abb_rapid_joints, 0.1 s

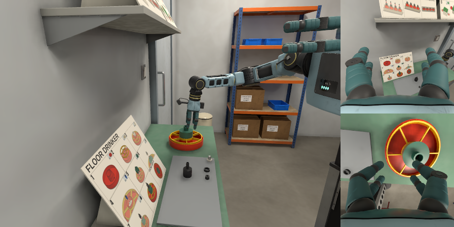R joints 15 68 -17 90 65 -83 112, 455 -490 147, 10 -4 -99, -27 -96 1, 57, tips 18 -35 131, 19 39 132, -19 38 132, -19 -38 131. L joints 46 83 -21 138 -105 28 -61, 477 150 568, 76 -65 -7, -65 -76 1, 112, tips 19 66 131, 19 -66 131, -19 -66 131, -19 66 131. Torso joints 844. Base. Camera 814 531 560, -22 -92 -31, -97 24 -1
T_ROB_R: MoveAbsJ [15.1,67.8,-17.2,89.8,65.5,-83.3,111.9], vmax, fine, tool0;
T_ROB_R: g_MoveTo 57.2;
T_ROB_R: Set_thumb [18.4,-34.8,131.2];
T_ROB_R: Set_index [18.6,38.5,131.7];
T_ROB_R: Set_middle [-18.6,38.3,131.6];
T_ROB_R: Set_ring [-18.6,-37.6,131.4];
T_ROB_L: MoveAbsJ [45.7,83.3,-21.1,137.6,-105.0,27.5,-60.6], vmax, fine, tool0;
T_ROB_L: g_MoveTo 111.7;
T_ROB_L: Set_thumb [18.6,66.1,131.0];
T_ROB_L: Set_index [18.6,-66.1,131.0];
T_ROB_L: Set_middle [-18.6,-66.1,131.0];
T_ROB_L: Set_ring [-18.6,66.2,131.0];
Set_torso [844.4];
Set_base [0.0,0.0,0.0];

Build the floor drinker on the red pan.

T_ROB_R: MoveAbsJ [1.8,72.2,-13.8,108.3,61.3,-73.6,125.4], vmax, fine, tool0;
T_ROB_R: g_MoveTo 36.4;
T_ROB_R: Set_thumb [18.4,-22.9,131.1];
T_ROB_R: Set_index [18.6,27.0,131.7];
T_ROB_R: Set_middle [-18.6,26.8,131.6];
T_ROB_R: Set_ring [-18.6,-25.6,131.4];
T_ROB_L: MoveAbsJ [45.8,83.0,-21.2,137.5,-105.1,27.7,-60.7], vmax, fine, tool0;
Set_base [0.0,0.1,0.0];
